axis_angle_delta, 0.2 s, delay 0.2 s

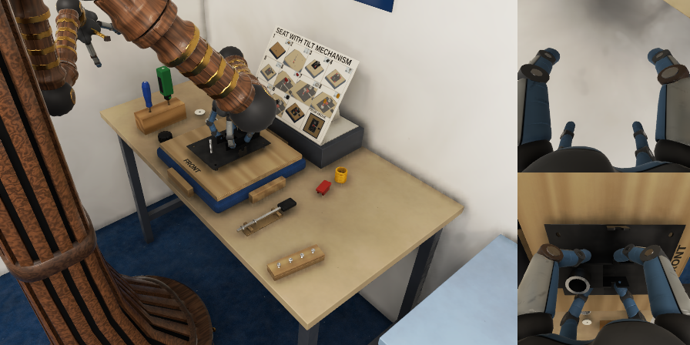R 546 61 906, -2 0 -100, -71 70 2, 74, tips 0 -45 178, 42 -3 177, -4 48 178, -48 4 178. L 362 774 1087, 35 66 -67, -17 -65 -74, 195, tips 0 110 179, 110 0 179, 0 -110 179, -110 0 179. Base. Camera -158 -1012 1772, 47 62 -62, 79 -61 -2

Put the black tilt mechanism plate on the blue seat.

right position: 0.0 0.0 -1.5; rotation: 0.46 -0.84 -0.30 0.2; gripper: 5.9; thumb: -0.1 1.9 -0.8; index: -2.2 1.8 -1.0; middle: 1.8 -2.5 -1.0; ring: 2.3 -2.0 -1.0
left position: 0.0 0.0 0.0
base: 0.0 0.0 0.0
